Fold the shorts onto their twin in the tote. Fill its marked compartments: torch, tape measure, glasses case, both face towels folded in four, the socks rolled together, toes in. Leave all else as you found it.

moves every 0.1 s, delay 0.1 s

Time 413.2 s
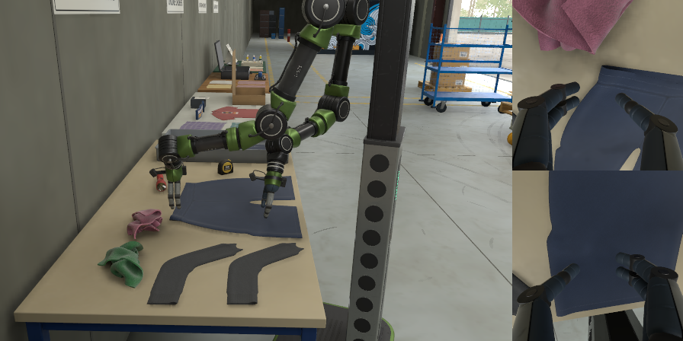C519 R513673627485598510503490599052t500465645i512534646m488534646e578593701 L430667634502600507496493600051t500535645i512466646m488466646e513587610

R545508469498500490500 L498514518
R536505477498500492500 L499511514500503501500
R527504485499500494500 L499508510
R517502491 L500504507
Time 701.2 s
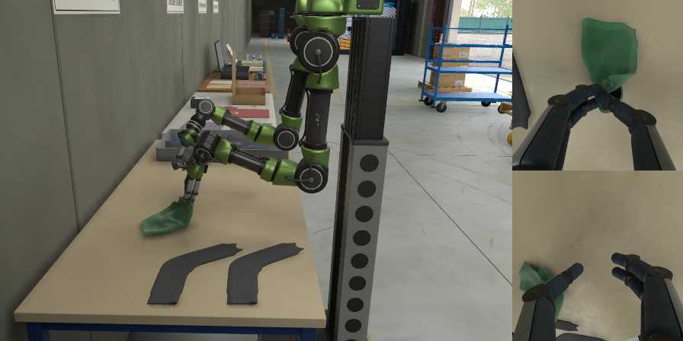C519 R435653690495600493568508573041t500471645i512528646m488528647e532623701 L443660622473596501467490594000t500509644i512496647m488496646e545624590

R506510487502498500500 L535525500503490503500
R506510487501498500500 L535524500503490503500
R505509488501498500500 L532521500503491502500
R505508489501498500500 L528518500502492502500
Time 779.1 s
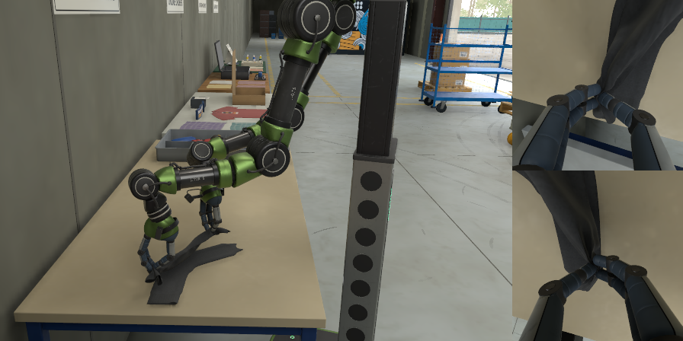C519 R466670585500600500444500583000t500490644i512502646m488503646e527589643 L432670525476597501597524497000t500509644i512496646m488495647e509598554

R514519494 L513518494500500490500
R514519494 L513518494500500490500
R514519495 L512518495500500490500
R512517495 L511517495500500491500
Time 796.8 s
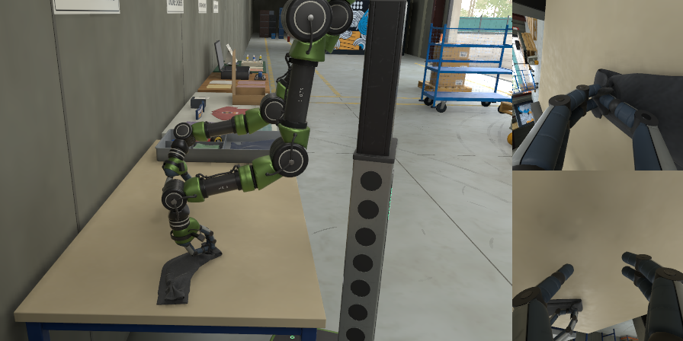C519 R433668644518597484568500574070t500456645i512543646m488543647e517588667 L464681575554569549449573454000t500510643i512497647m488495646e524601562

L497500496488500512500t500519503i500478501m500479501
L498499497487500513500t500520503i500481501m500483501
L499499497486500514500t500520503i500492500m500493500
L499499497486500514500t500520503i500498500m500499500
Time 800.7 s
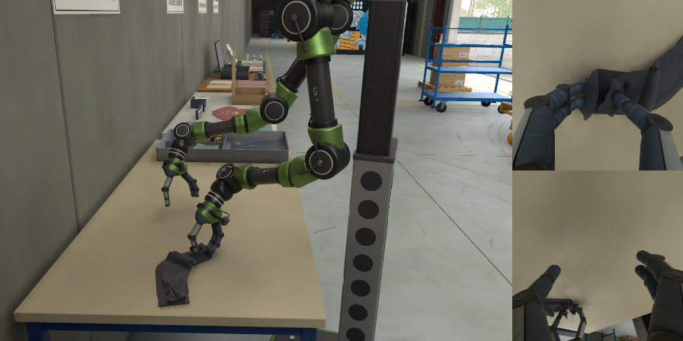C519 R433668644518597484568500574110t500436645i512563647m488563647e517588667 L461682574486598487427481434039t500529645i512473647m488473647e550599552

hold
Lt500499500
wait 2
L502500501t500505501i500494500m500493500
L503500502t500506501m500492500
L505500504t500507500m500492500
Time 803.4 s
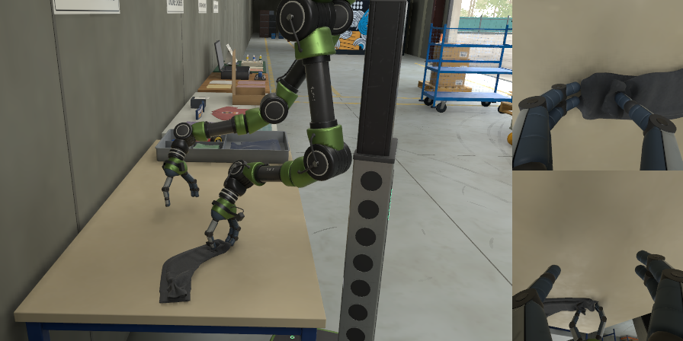C519 R433668644518597484568500574110t500436645i512563647m488563647e517588667 L474684586494600494426491433050t500534645i512467647m488466646e549598546

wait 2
L501500500
L501498500
L501496500
L502495501500500500500t500499500
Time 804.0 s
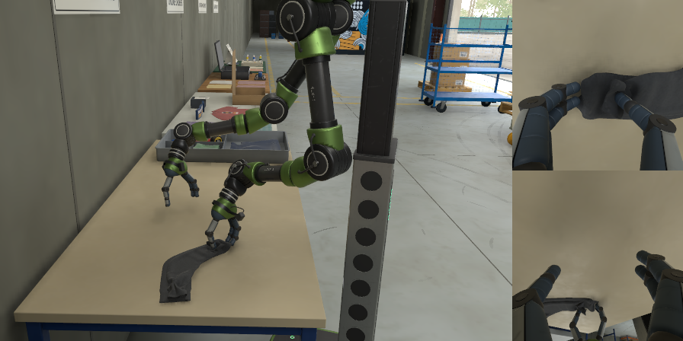C519 R433668644518597484568500574110t500436645i512563647m488563647e517588667 L474683586494600494426492433050t500534645i512467647m488467646e549598546

L504495503
L506496505
L508498506
L509499507
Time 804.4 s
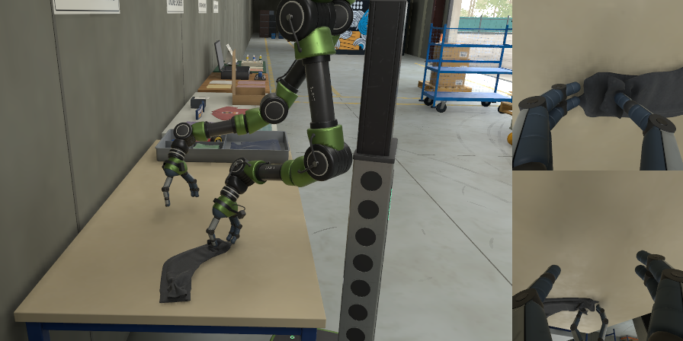C519 R433668644518597484568500574110t500436645i512563647m488563647e517588667 L475682587494600494426491433049t500533646i512467647m488467646e550598545

L509501508t500501500
L509501508
L509501508
L509501508
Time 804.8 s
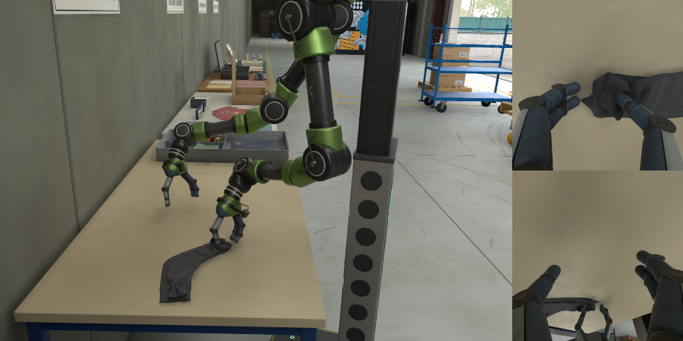C519 R433668644518597484568500574110t500436645i512563647m488563647e517588667 L478682589494600494426491433050t500534645i512467647m488467646e549598544

L509502508
L509502508
L509502507
L508502506
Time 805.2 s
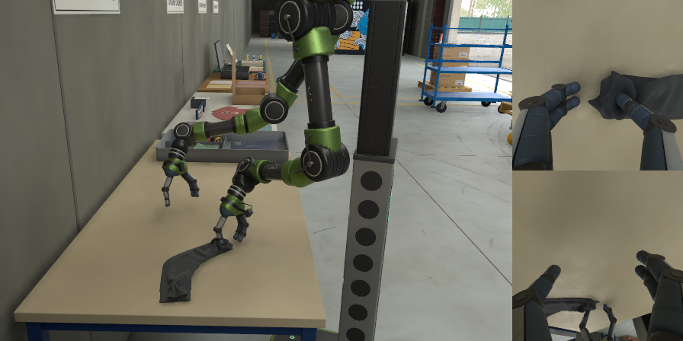C519 R433668644518597484568500574110t500436645i512563647m488563647e517588667 L481683592494600494426491433050t500534645i512467647m488467646e547598543

L506501504
L505501503
L503500502
hold
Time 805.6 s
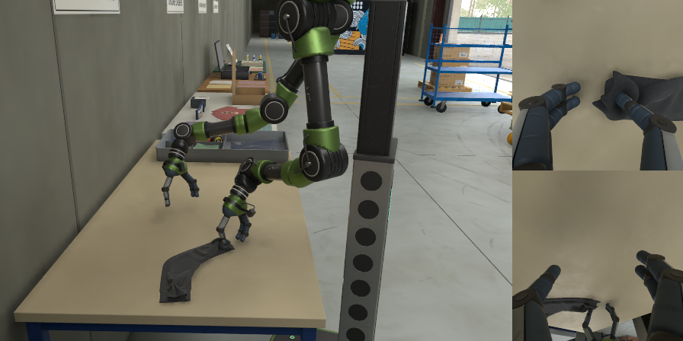C519 R433668644518597484568500574110t500436645i512563647m488563647e517588667 L483683593494600494426491433050t500534645i512467647m488467646e546598543

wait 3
L501498501
L501497500t500496499i500503499m500503500
L501495500t500498500i500502500m500502500
L500493499t500495499i500504499m500504499
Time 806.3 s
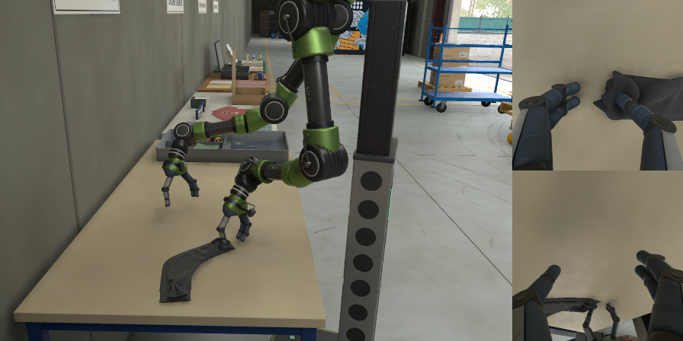C519 R433668644518597484568500574110t500436645i512563647m488563647e517588667 L483683593494600494426492433049t500534645i512468646m488468646e546598543

L499492498t500500501i500500501m500501500
L497493496
L495495493501500499500m500499501
L495498492
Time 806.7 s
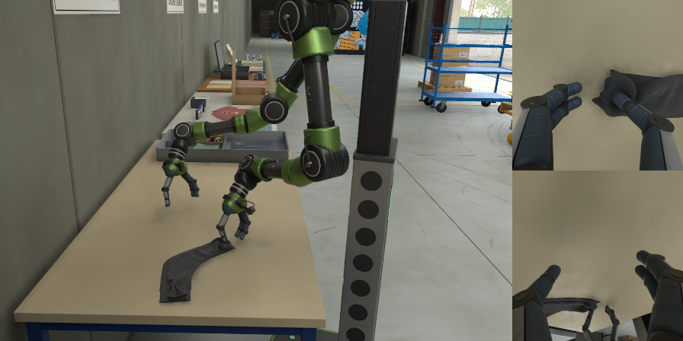C519 R433668644518597484568500574110t500436645i512563647m488563647e517588667 L482681593494600494426492433045t500532646i512469647m488470646e547598542

L496503494502500498500
L498507497
L499509499
L500508500501500499500
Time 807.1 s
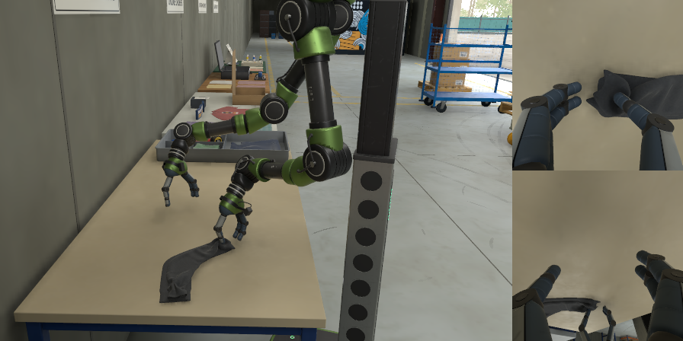C519 R433668644518597484568500574110t500436645i512563647m488563647e517588667 L480681591496600496426494433046t500532646i512469647m488469647e549598543

L501507500
L501505500
hold
hold
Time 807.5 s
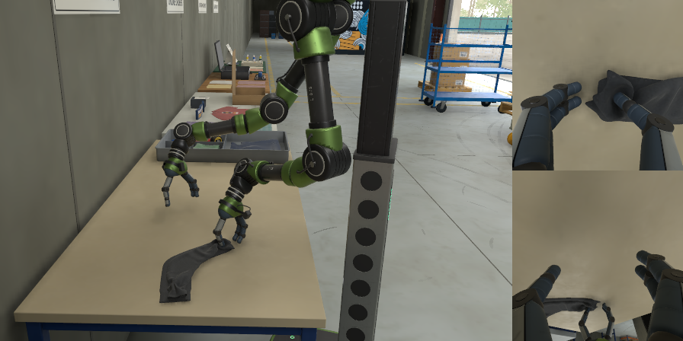C519 R433668644518597484568500574110t500436645i512563647m488563647e517588667 L480684591497600497426496433046t500532646i512469647m488469647e548598544

hold
Lt500500499i500500499
hold
Lt500496500i500504500m500504500
L500500499t500495500i500505500m500505500
L499500498499500501500m500505500
L498500497t500495500i500505500m500505500
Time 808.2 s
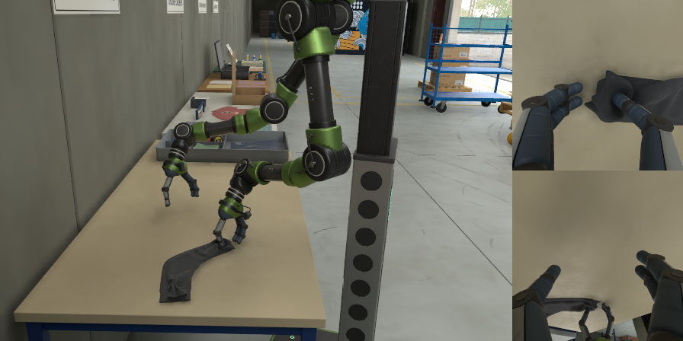C519 R433668644518597484568500574110t500436645i512563647m488563647e517588667 L480684591497600497426496433041t500529645i512472647m488472647e548598544

L498500497499500502500t500495500i500505500m500505500
L498500497499500502500t500495500i500505500m500505500
L498500497t500495500i500505500m500505500
L498500498499500501500t500495500i500505500m500505500
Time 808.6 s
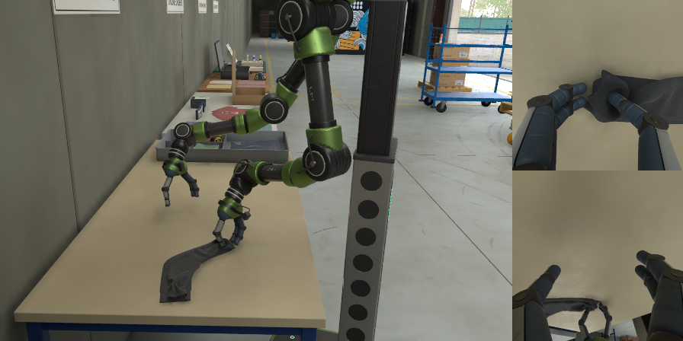C519 R433668644518597484568500574110t500436645i512563647m488563647e517588667 L479684590495600496426494433029t500524645i512477647m488477647e549598544

L498500497498500501500t500495500i500505500m500505500
L498500497t500495500i500505500m500505500
L498500497498500502500t500495500i500505500m500505500
L498500497t500495500i500505500m500505500
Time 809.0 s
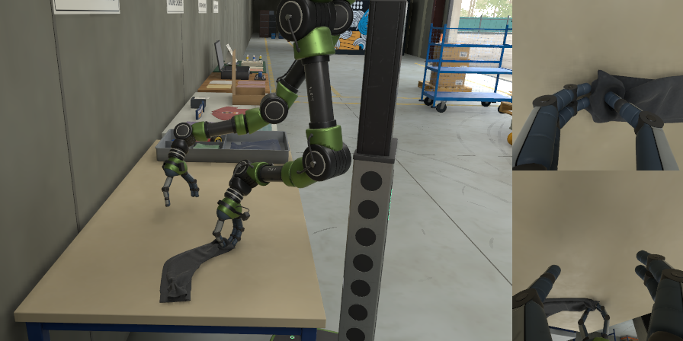C519 R433668644518597484568500574110t500436645i512563647m488563647e517588667 L478684589494600494426492433018t500518645i512483647m488483647e548598544

L498500498t500495500i500505500m500505500
L498500497499500501500t500495500i500505500m500505500
L498500497499500501500t500495500i500505500m500505500
Lt500495500i500505500m500505500
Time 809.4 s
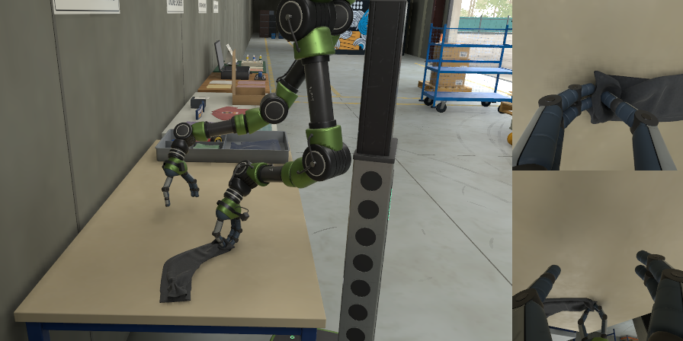C519 R433668644518597484568500574110t500436645i512563647m488563647e517588667 L477684588493600493426490433007t500513646i512488647m488489647e548598544

Lt500494500i500506500m500506500
Lt500494499i500506499m500506499
Lt500499499i500507499m500507499
Lt500496499i500503499m500503499
Lt500486494i500510495m500510495
Lt500475487i500518491m500518491
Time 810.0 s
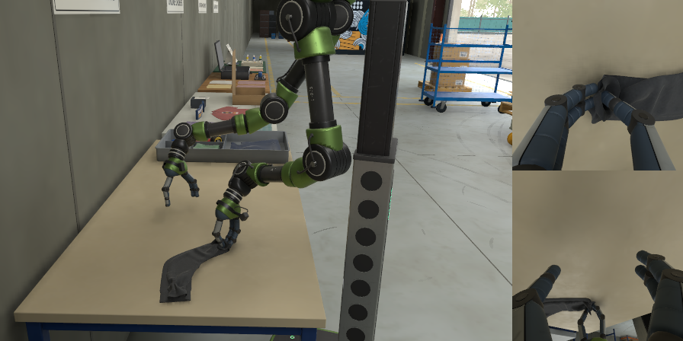C519 R433668644518597484568500574110t500436645i512563647m488563647e517588667 L477684587492599492426489433002t500511647i512492648m488492648e549598545

Lt500468480i500525486m500525486
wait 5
L500498500501500499500
L500495500502500498500
L500491499504500496500
L500488499506500494500
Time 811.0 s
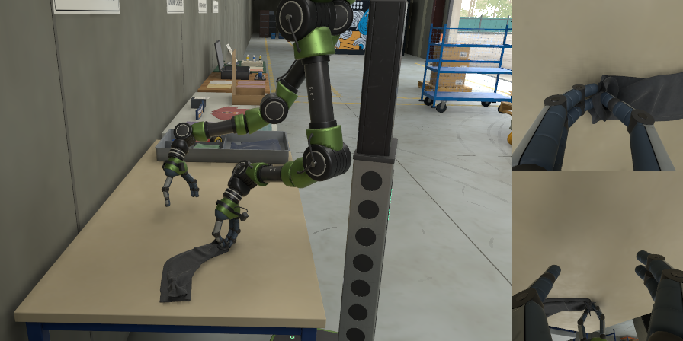C519 R433668644518597484568500574110t500436645i512563647m488563647e517588667 L476684587493600493426490433000t500510646i512492647m488492647e549598545

L499484497508500492500
L498482497511500489500
L496481495513500487500
L494482494514500486500
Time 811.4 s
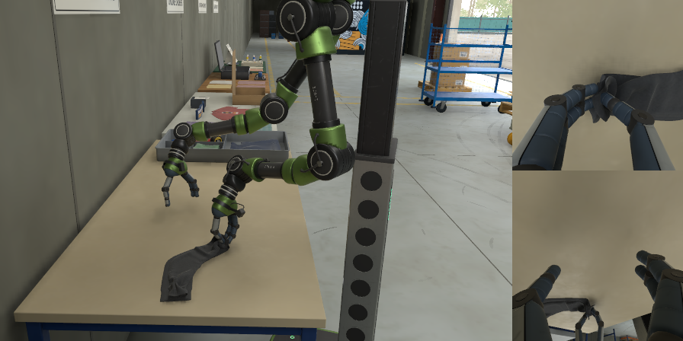C519 R433668644518597484568500574110t500436645i512563647m488563647e517588667 L476679587502600501426502433000t500510646i512492647m488492647e552598546

L492484493514500486500
L491486491514500486500
L491488491513500488500
L491491491512500489500
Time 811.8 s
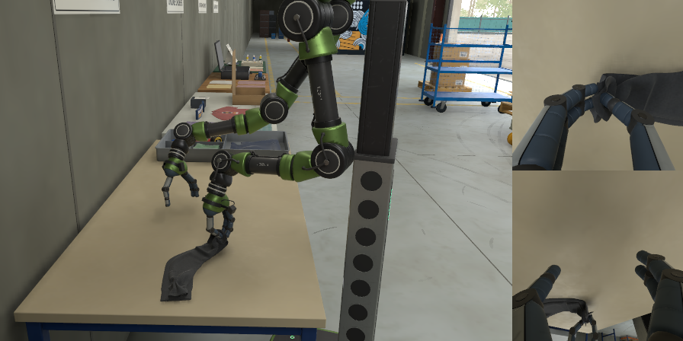C519 R433668644518597484568500574110t500436645i512563647m488563647e517588667 L474674585519597516428525435000t500509646i512492647m488492647e554599553

L494494493509500492500
L496497494506500493500
L498498497504500496500
hold
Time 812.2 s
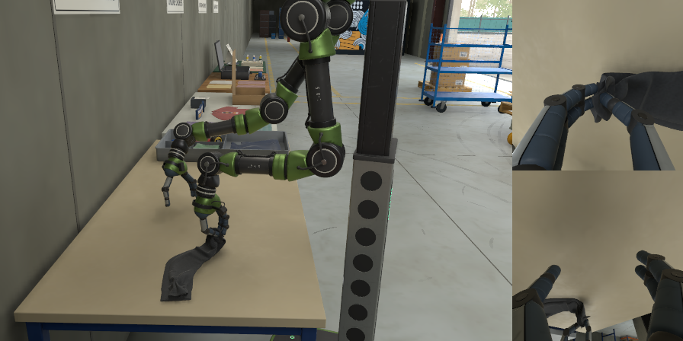C519 R433668644518597484568500574110t500436645i512563647m488563647e517588667 L471672583530592527432540438000t500509646i512492647m488492647e550600558

hold
hold
L500500499501500499500
L498500497502500497500
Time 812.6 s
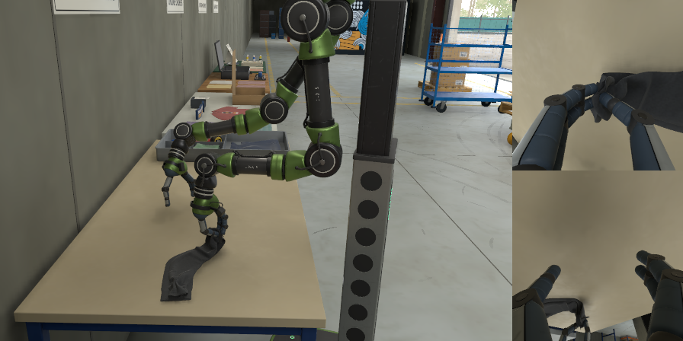C519 R433668644518597484568500574110t500436645i512563647m488563647e517588667 L471672582531591528433542439000t500509646i512492647m488492647e549600559

L495500494505500495500
L492500492507500493500
L490501490509500491500
L488501488511500489500
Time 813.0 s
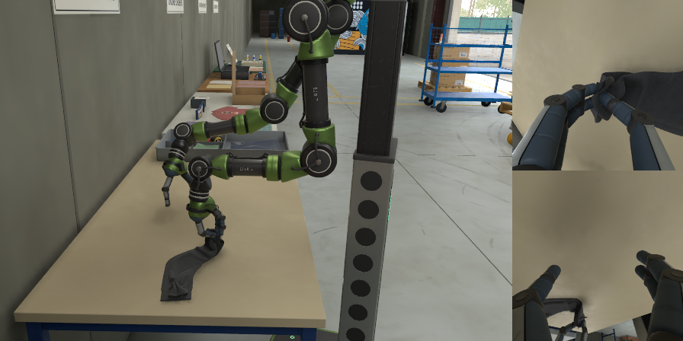C519 R433668644518597484568500574110t500436645i512563647m488563647e517588667 L469672581537587533436550442000t500509645i512492647m488492647e546601561

L487502487512500488500
L486502486512500488500
L487504487511500489500
L487505487510500490500
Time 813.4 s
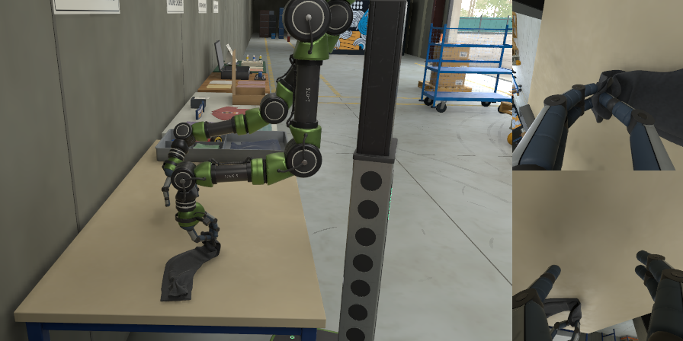C519 R433668644518597484568500574110t500436645i512563647m488563647e517588667 L465673577548576544444565449000t500509645i512492647m488492648e534602563

L489508488509500491500
L490510489508500492500
L492511491507500493500
L493510493506500494500
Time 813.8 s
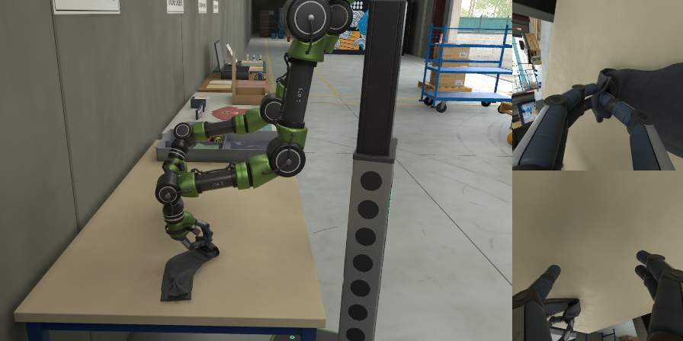C519 R433668644518597484568500574110t500436645i512563647m488563647e517588667 L461675573556565551452576456000t500508645i512492647m488492648e522601562

L495507495505500496500
L496505496503500497500
hold
hold
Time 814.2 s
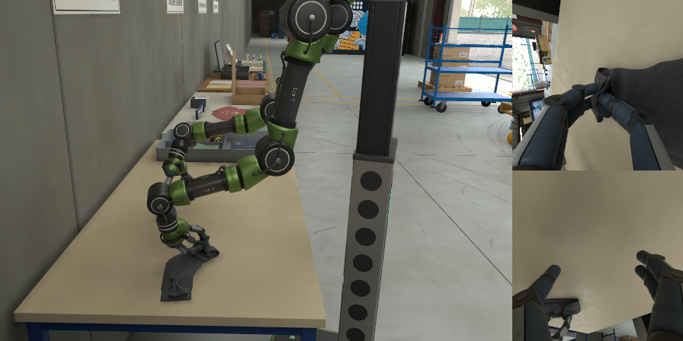C519 R433668644518597484568500574110t500436645i512563647m488563647e517588667 L459678572560559554456581460000t500508645i512492647m488491648e514600560

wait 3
Lt500473484i500523487m500524487
Lt500484491i500513492m500513492
Lt500502498i500498497m500498497
Lt500511501i500491499m500491499
Lt500512501i500490500m500491499
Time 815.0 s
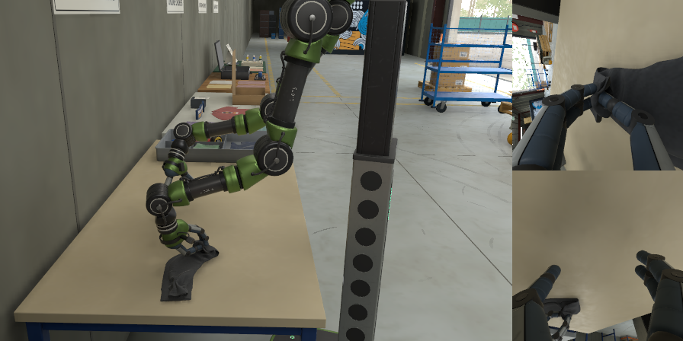C519 R433668644518597484568500574110t500436645i512563647m488563647e517588667 L459678572560559554456581460001t500508644i512490646m488490647e513600560

Lt500511502m500492501
Lt500504501i500497501m500497501
Lt500500501
L502498501t500498500m500501500
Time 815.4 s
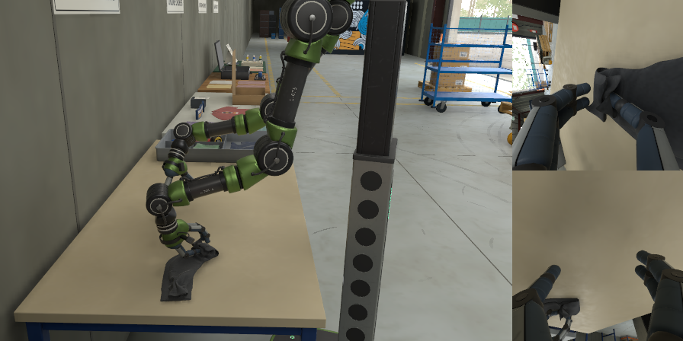C519 R433668644518597484568500574110t500436645i512563647m488563647e517588667 L459678572560559554456581460022t500521646i512481646m488481647e513600560

L502497501
L503496502
L502496502
L502496502
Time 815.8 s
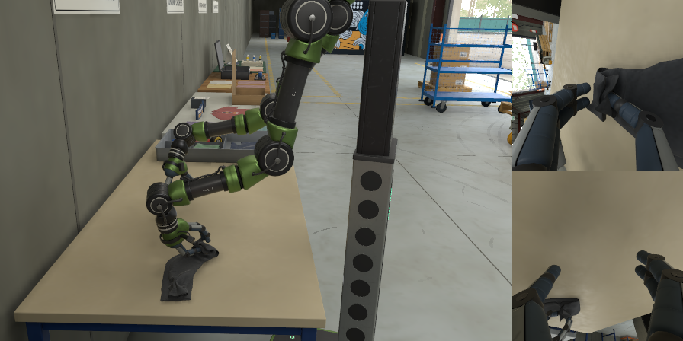C519 R433668644518597484568500574110t500436645i512563647m488563647e517588667 L459677572560559554456581460020t500519646i512481647m488482647e514600560

L501496501499500501500
L500497499498500502500
L498497497497500503500
L495497494496500504500
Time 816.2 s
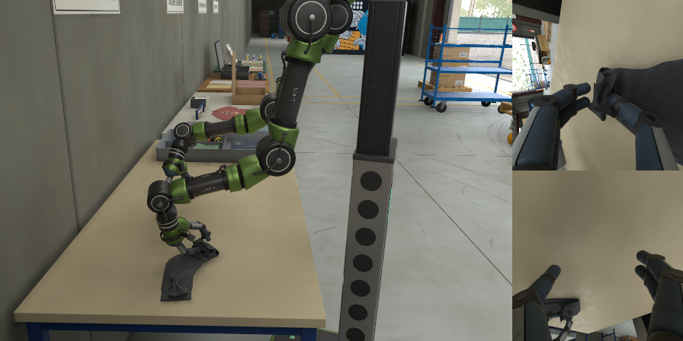C519 R433668644518597484568500574110t500436645i512563647m488563647e517588667 L459676572559560553456580459020t500519646i512481647m488482647e515600560

L493497492495500505500
L492497491494500506500
L491498491494500506500
L492498492494500507500
